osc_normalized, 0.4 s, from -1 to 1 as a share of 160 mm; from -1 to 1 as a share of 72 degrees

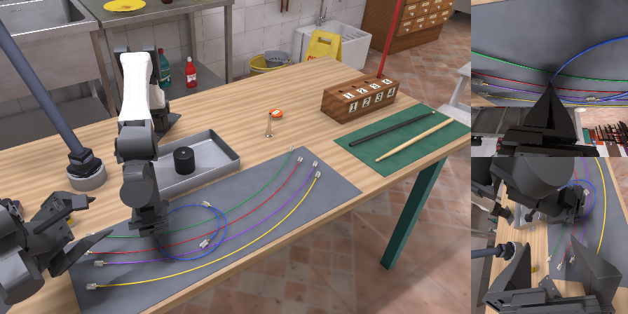R 234 -210 158, 16 78 -60, 77 -48 -42, 75. L 293 -125 17, 23 -29 -93, 82 57 3, 0. Camera 651 -559 695, -27 73 -63, 94 35 0

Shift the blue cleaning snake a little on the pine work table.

[0.000, 0.000, 0.000, 0.000, 0.000, 0.000, -1.00, 0.004, -0.007, -0.006, -0.002, -0.001, -0.001, 0.59]
